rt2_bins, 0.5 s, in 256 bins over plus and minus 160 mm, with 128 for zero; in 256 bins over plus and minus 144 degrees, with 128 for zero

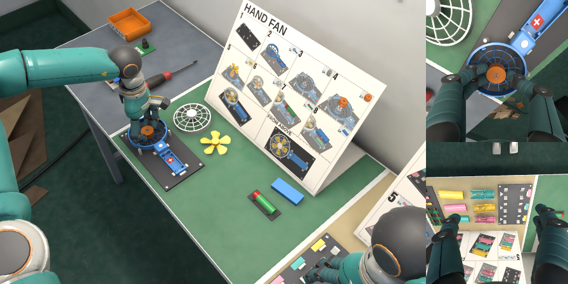R 423 -118 214, 0 0 -100, 0 100 0, 126, tips 0 -75 146, 12 74 147, -12 74 147. L 454 514 36, 2 0 -100, -84 -55 -2, 29, tips 0 24 145, 12 -23 147, -12 -22 146. Base. Camera 190 -123 814, 37 49 -79, 76 -65 -5

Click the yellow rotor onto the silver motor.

0 128 128 128 128 128 128 0 128 128 128 128 128 128 128 128 128 129 126 143 128 128 130 189 128 129 128 128 128 128 128 128 128 128 128 128
